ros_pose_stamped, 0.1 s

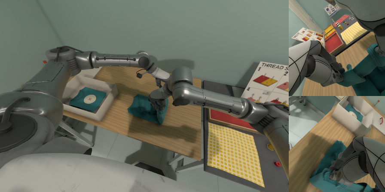R 448 46 143, 0 -21 -98, 1 98 -21, 0, tips 16 36 135, 25 51 135, 9 54 136, -11 52 132. L 586 44 146, 0 -20 -98, 1 98 -20, 0, tips 17 -40 136, 27 -55 136, 9 -58 137, -11 -51 132. Base. Head 18 52. Camera 128 23 654, 58 19 -79, 31 -95 0
right_pose: {position: {x: 0.4479, y: 0.0464, z: 0.1427}, orientation: {x: -0.005, y: -0.995, z: 0.104, w: 0.001}}
right_gripper: {position: 0.0000}
right_thumb: {thumb_x: 0.0161, thumb_y: 0.0360, thumb_z: 0.1353}
right_index: {index_x: 0.0247, index_y: 0.0506, index_z: 0.1345}
right_middle: {middle_x: 0.0091, middle_y: 0.0538, middle_z: 0.1364}
right_ring: {ring_x: -0.0112, ring_y: 0.0517, ring_z: 0.1316}
left_pose: {position: {x: 0.5864, y: 0.0439, z: 0.1458}, orientation: {x: 0.003, y: 0.995, z: -0.098, w: 0.001}}
left_gripper: {position: 0.0004}
left_thumb: {thumb_x: 0.0167, thumb_y: -0.0404, thumb_z: 0.1357}
left_index: {index_x: 0.0272, index_y: -0.0555, index_z: 0.1362}
left_middle: {middle_x: 0.0087, middle_y: -0.0585, middle_z: 0.1373}
left_ring: {ring_x: -0.0112, ring_y: -0.0512, ring_z: 0.1317}
base: {forward: 0.0000, left: 0.0000, turn_left: 0.000}
head: {pan: 0.313, tilt: 0.906}

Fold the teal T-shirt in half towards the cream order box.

right_pose: {position: {x: 0.4485, y: 0.0671, z: 0.1396}, orientation: {x: -0.006, y: -0.994, z: 0.114, w: 0.001}}
right_thumb: {thumb_x: 0.0205, thumb_y: 0.0718, thumb_z: 0.1199}
right_index: {index_x: 0.0200, index_y: 0.0352, index_z: 0.1274}
right_middle: {middle_x: 0.0056, middle_y: 0.0420, middle_z: 0.1306}
right_ring: {ring_x: -0.0112, ring_y: 0.0514, ring_z: 0.1315}
left_pose: {position: {x: 0.5866, y: 0.0655, z: 0.1422}, orientation: {x: 0.003, y: 0.994, z: -0.108, w: -0.002}}
left_gripper: {position: 0.0000}
left_thumb: {thumb_x: 0.0217, thumb_y: -0.0773, thumb_z: 0.1186}
left_index: {index_x: 0.0195, index_y: -0.0349, index_z: 0.1265}
left_middle: {middle_x: 0.0062, middle_y: -0.0455, middle_z: 0.1303}
base: {forward: 0.0000, left: 0.0001, turn_left: 0.000}
